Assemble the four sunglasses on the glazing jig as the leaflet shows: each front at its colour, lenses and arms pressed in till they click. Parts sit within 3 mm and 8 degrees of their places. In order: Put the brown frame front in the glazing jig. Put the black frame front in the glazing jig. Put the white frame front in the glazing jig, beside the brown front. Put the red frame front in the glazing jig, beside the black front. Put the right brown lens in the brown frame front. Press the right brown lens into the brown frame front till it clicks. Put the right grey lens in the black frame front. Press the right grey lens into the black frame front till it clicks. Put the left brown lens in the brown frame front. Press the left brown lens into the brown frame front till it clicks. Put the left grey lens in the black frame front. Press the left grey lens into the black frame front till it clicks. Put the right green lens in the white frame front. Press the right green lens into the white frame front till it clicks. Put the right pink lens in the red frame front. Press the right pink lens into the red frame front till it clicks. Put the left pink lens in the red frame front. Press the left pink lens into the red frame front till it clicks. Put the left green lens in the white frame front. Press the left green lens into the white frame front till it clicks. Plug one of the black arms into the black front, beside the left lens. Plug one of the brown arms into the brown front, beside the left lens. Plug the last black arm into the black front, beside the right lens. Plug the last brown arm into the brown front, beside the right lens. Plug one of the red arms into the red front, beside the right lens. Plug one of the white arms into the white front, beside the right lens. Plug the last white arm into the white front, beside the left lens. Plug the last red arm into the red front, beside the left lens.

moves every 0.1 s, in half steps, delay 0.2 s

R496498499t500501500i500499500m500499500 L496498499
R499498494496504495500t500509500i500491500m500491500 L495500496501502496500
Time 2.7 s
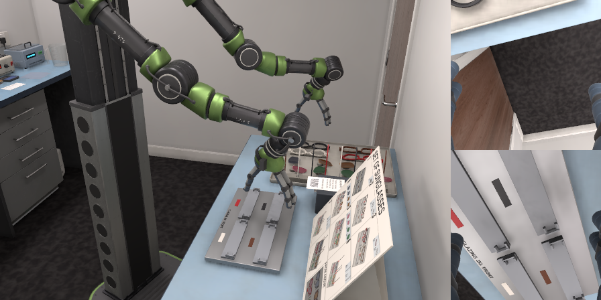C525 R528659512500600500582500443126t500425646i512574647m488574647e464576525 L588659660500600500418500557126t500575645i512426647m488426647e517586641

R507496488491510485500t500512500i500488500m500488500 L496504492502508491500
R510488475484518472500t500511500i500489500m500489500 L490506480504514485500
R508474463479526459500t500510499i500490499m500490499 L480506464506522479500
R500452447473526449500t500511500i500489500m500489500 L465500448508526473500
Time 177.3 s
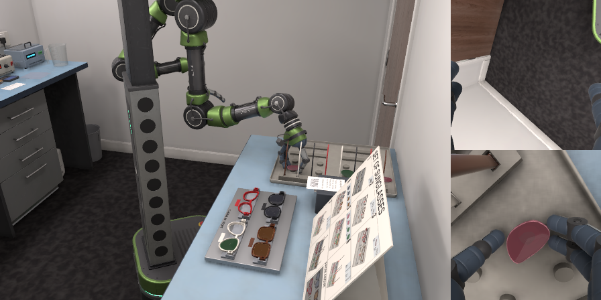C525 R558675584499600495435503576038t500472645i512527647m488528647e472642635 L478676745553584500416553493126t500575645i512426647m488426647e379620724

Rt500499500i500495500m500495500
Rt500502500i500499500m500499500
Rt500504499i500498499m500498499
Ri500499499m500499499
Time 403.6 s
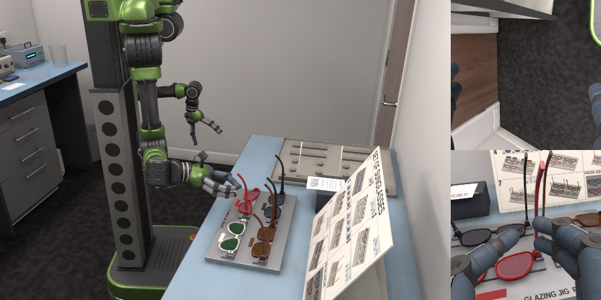C525 R505654520589514458458497410013t500485645i512515646m488515646e428666609 L474701709550584480419553525126t500575645i512426647m488426647e375643726

R610408587488510466500
R616406582488514463500
R623412582490520460500
R629424584493524460500 L500500500
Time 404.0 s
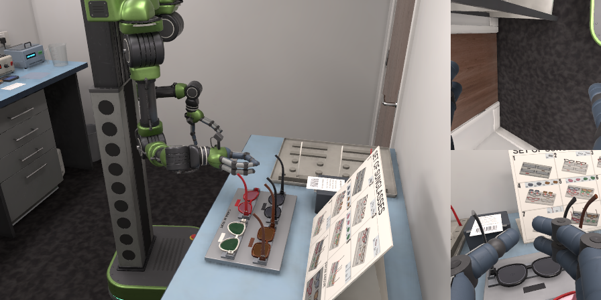C525 R522639533588497452452499412013t500485645i512515646m488515646e424666616 L474701709550584480419553525126t500575645i512426647m488426647e375643726

R637442591495530461500
R641460599498536463500
R641480609503542470500
R637494618507548475500
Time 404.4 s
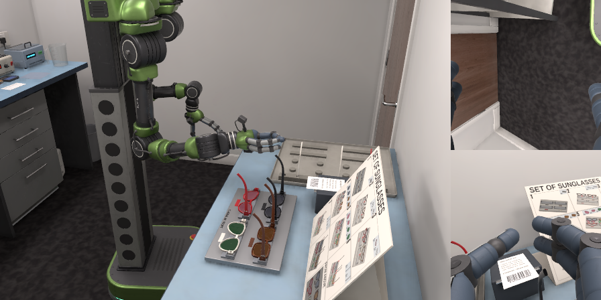C525 R543628546577478440440508421013t500485645i512515646m488515646e422666613 L474701709550584480419553525126t500575645i512426647m488426647e375643726

R631508628512558484500
R625522636516566492500
R606554637527574508500
R581586628533580520500
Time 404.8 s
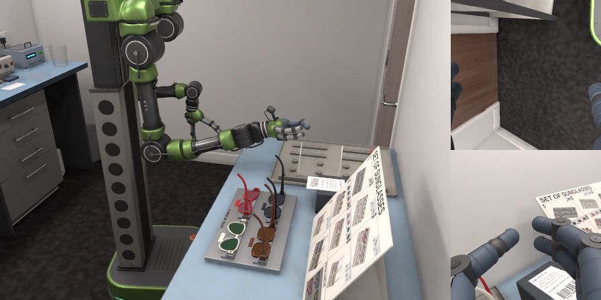C525 R564628564552473419421521443013t500484645i512515646m488515646e438665607 L474701709550584480419553525126t500575645i512426647m488426647e375643726

R539616600538584529500
R499636570539584535500
R460636532537584534500
R436622504531578529500
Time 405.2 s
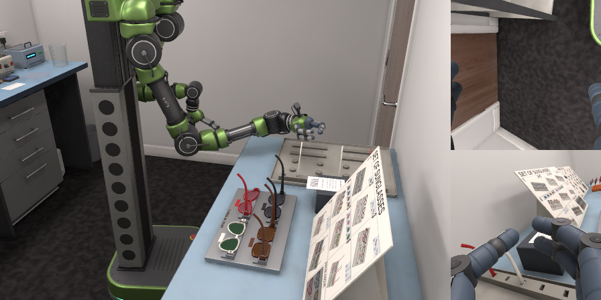C525 R574646581513494401402515486013t500484645i512515646m488515646e465658616 L474701709550585480419553525126t500575645i512426647m488426647e375643726

R436586481521560521500
R451550472513538513500
R471522475508520506500
R485508483
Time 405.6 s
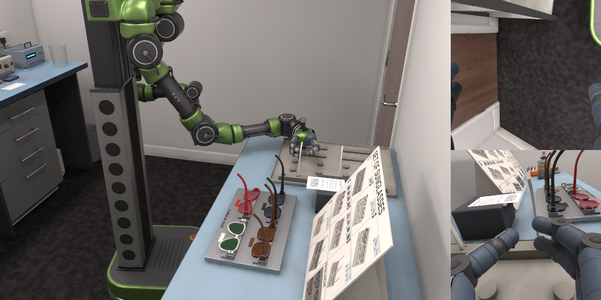C525 R564662580477507403403501523013t500484645i512515646m488515646e476652619 L474701709550585480419553525126t500575645i512426647m488426647e375643726

hold
hold
hold
hold
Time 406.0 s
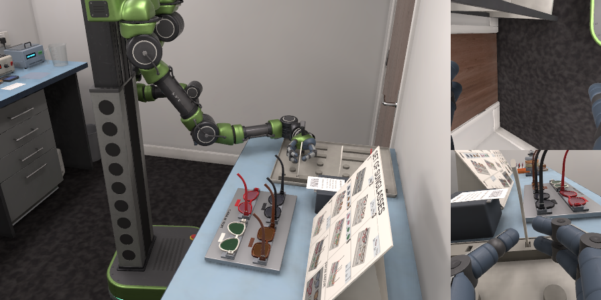C525 R563663578473508404404500527013t500484645i512515646m488515646e476652619 L474701709550585480419553525126t500575645i512426647m488426647e375643726

hold
R497498498
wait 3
R495500486500498503500
R492500474500496503500
R488500463501494506500
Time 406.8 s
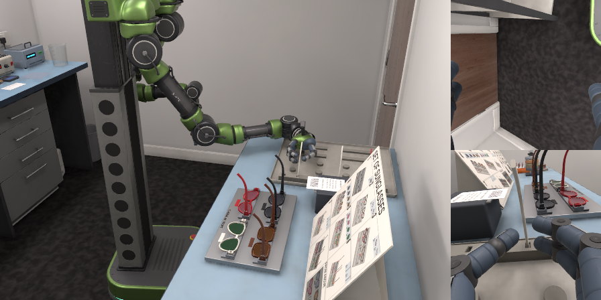C525 R563663577474508404404499526013t500484645i512515646m488515646e476653618 L474701709550585480419553525126t500575645i512426647m488426647e375643726

R487498457
R488498460500496503500
R490498467
R494498478
